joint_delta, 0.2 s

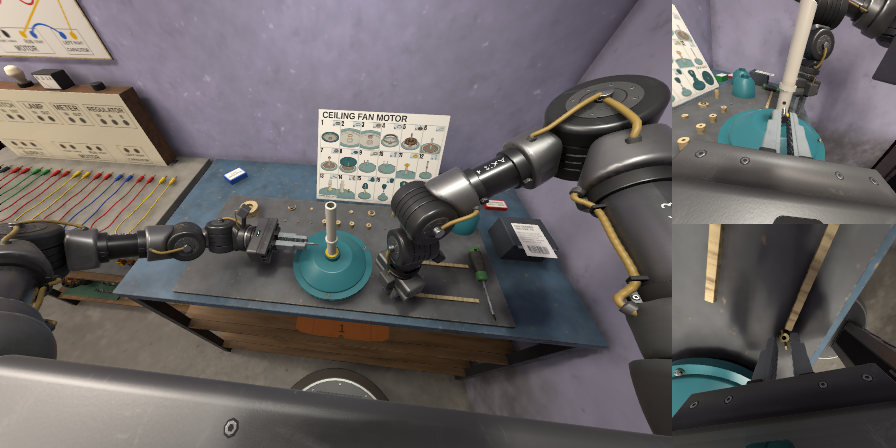R joints 101 10 -121 125 -60 -7 76, 382 -109 33, 0 0 -100, -83 -56 0, 19. L joints 62 56 -100 108 6 38 -122, 444 125 124, -1 -100 0, -100 1 0, 10. Torso joints 695. Base. Head 6 50. Camera 127 8 586, 64 6 -77, 10 -100 0

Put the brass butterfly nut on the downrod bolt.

R489500495495501489495500 L500500500500500500500490 B500500500
